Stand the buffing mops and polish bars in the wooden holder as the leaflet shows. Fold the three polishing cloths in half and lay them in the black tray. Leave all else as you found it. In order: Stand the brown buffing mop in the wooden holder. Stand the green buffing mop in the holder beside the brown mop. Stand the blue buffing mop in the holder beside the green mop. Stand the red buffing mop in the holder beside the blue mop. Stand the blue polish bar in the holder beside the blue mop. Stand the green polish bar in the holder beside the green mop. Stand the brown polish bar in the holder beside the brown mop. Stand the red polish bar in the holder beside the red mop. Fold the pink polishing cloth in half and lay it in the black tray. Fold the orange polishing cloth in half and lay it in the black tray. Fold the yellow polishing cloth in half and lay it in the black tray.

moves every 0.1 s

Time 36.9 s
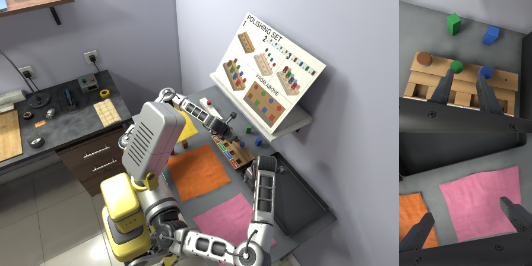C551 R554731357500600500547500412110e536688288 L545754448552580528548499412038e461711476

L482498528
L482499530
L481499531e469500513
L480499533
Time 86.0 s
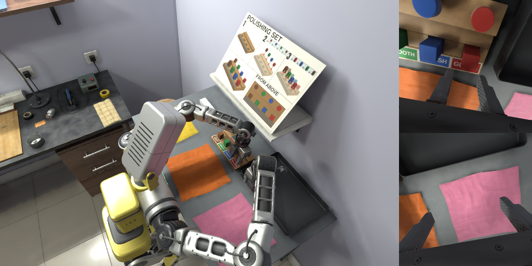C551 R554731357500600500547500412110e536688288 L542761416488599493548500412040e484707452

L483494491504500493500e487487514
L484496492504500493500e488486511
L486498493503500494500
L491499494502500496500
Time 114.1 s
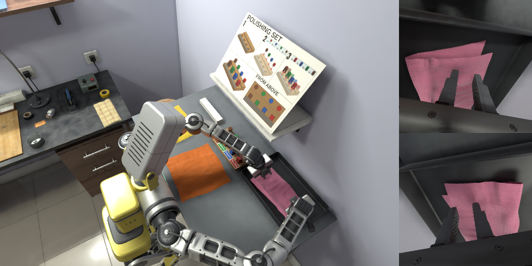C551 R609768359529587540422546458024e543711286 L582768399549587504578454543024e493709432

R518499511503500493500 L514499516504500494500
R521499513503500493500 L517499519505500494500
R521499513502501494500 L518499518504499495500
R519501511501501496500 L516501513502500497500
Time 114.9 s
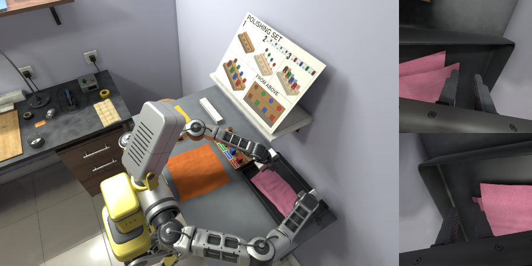C551 R623769367539581543427556460024e547715298 L595769409557582509573445540024e495716427

R502501501
hold
hold
R500502500 L500502500
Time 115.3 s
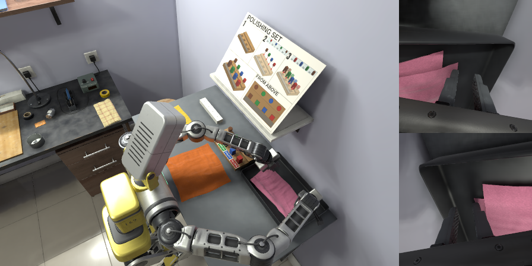C551 R624769368539581543427556460024e547715298 L595769409557582509573444540024e495717426

R501504500 L500504501
R501505500 L500505500
L500503500
R500504497 L500503500
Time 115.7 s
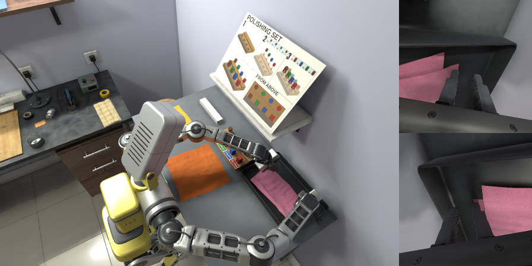C551 R624770368539581543427556460024e548715299 L595770410557581509573444540024e495717426

R500504495
R500503492 L500503501
R500503491
R500504490
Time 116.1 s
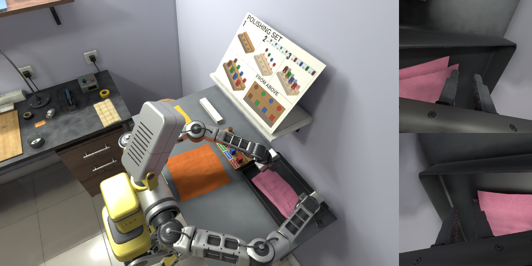C551 R624770365539581544427556460024e547715297 L595770410557581509573444540024e495717426

R500504491 L500503501
R500503491
R499504492
R500504493
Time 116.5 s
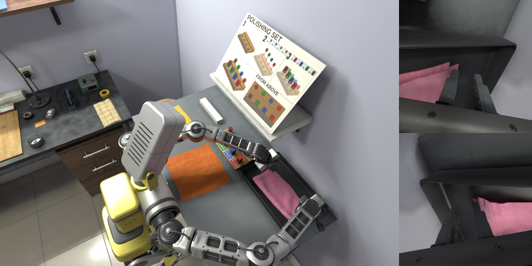C551 R624770362539581544427556461024e546716294 L595770410557581509573444540024e495717426

R500503495
L500503501
R500504498
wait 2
R500499499 L500498501
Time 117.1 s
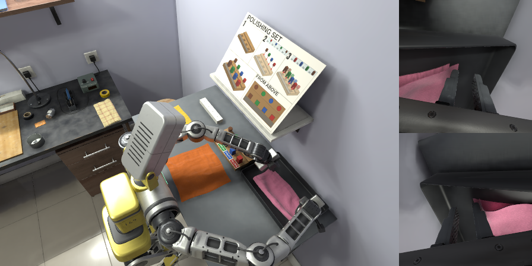C551 R624770361539581544427556461024e546716293 L595770410557581509573444540024e495717426

R500493498 L499493501
R499486498 L498486499
R496480498 L496480498
R494479497 L494479498
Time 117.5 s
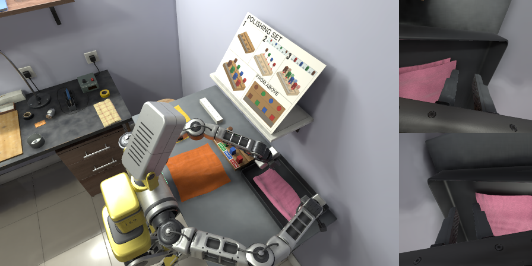C551 R623765360539581543427556460024e545713292 L594765410557582509573444540024e495713428

R494481496e496488493 L493482497
R496489498 L496489497
hold
R500501500
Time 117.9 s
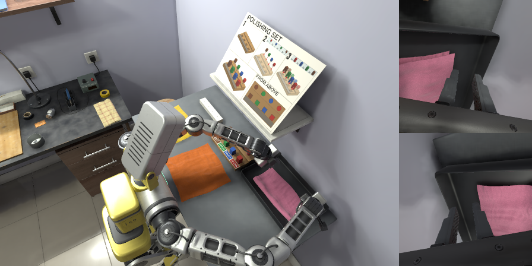C551 R621760359539581543427556460024e544710290 L592760409557582509573444540024e494710429

hold
R498499499500500500504 L498500499500499500504
R490498495498501500500 L490498496501498502500
R482496490495502501506 L481496493502498504508
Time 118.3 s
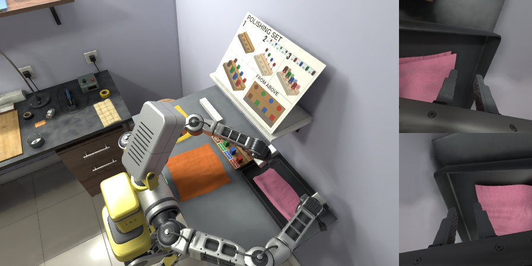C551 R619759358539582542427555460028e543710288 L591759408556582511573445540028e494708430

R475495488494503501500 L474494492502497506500
R472495488494503502505 L471495492502497507505e494480504
R469495489493503503500 L469495492502497507500
R467495490493503503500 L467495492501497507500
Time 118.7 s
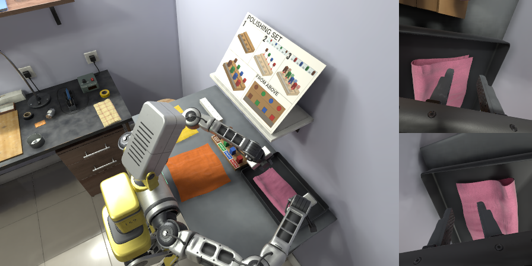C551 R607757353538586532424549459039e539706281 L578757404548587516576451542039e491700433

R465496490494502503500 L465495493500498507500
R463496491494501505500 L463496494499499507500
R460497494494501506500e492493491 L461496496498500508500
R457497498495500507500 L458497499497500509500
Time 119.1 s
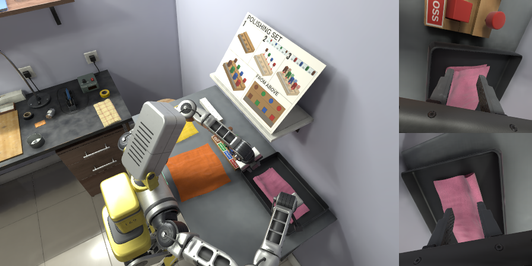C551 R593755350535591524420542457039e535704275 L564755402539591516579458544039e486694439

R454497501495500509500 L456497502496500509500
R453497505495501509500 L455498505495501508500
R452498509496501509500 L454498509495501508500
R452499511497500509500 L454499510495501508500
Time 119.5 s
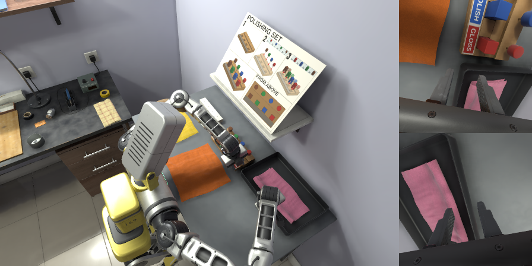C551 R571754352522596517415528455039e534702274 L542754404527596509585472545039e478690450

R453500512497500508500e502489509 L456500512495501508500
R455501514497501507500e503487512 L458501515496501507500
R457502517497501506500e505487517 L459502518497501506500
R457504520497501506500e507488522 L459504520497501505500
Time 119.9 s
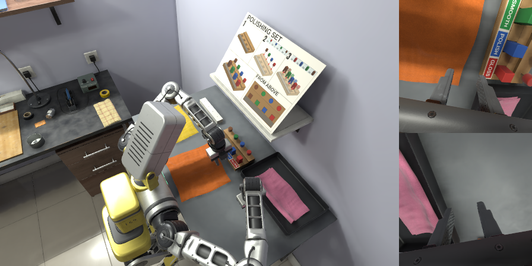C551 R551754358513598512412517455039e535697280 L524754410518598503588483545039e467690463

R458506522498501505500e508488526 L460506523498501505500
R459507523498500505500e508487529 L461507524498501505500
R461508523498500504500 L463508523498501505500
R462509522498501504500 L464509523498501504500
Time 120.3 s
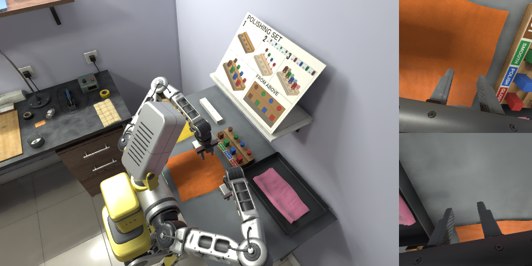C551 R533757368506599509411509455039e539691293 L507757421511599500589490544039e453692474

R464510519499501504500 L466510521498501504500e466508517
R466510518499501503500 L468510518499501504500
R469511515499501503500 L471510515499500503500
R471512512499501503500 L473512513499500503500
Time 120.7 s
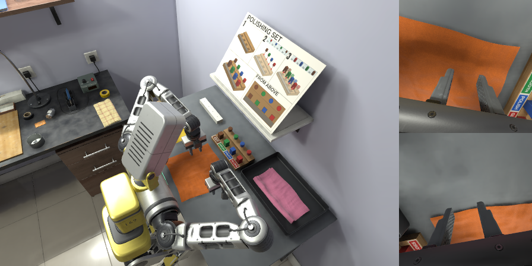C551 R520761375502600506410505457039e541688307 L494761428507600497590495543039e439697481

R473514510499501503500e501497526 L475515510499501503500
R476517508e500498526 L478517508
R479518506500501502500e500501523 L481518507499501502500
R482516505e500503520 L484517505
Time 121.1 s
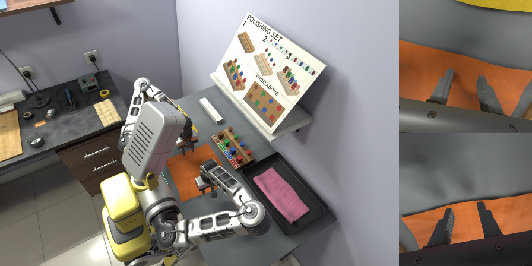C551 R507769379498600505409501458039e541688318 L483769433503600495591499542039e429703484

R490510503 L490510503
hold
L500500500
R500500500499500500500
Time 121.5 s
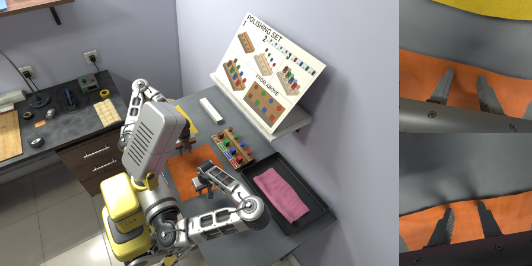C551 R505771380498600505409500458039e541688321 L480771433502600495591500542039e427704485

R500500500
hold
L500501500
R500503500 L500504500
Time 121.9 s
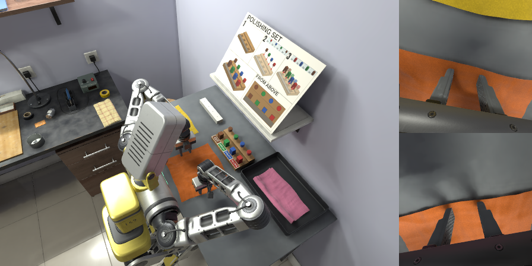C551 R505771380498600504409500458039e541688322 L480771433502600495591500542039e427704485

R500507501 L500507500
R500508501 L500507499
R500506501 L500506499
R500504500 L500504500
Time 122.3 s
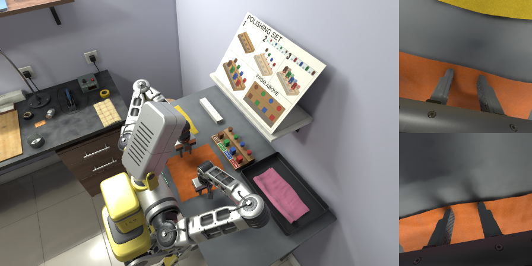C551 R504774380498600504409500458039e542690323 L480774433502600495591500542039e428706485

R500503500 L500503501
hold
hold
R500503500500500501493 L499502500500500500493
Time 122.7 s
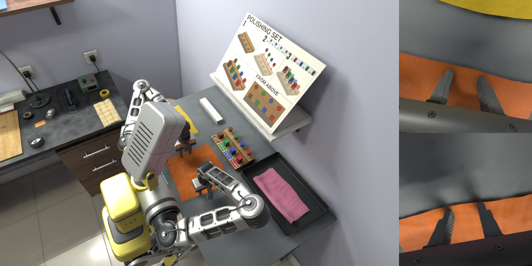C551 R505774380498600505409500458039e542690323 L480774433502600495591500542037e428706485

hold
R499503499500500500497 L500502501500500500497
hold
hold
hold
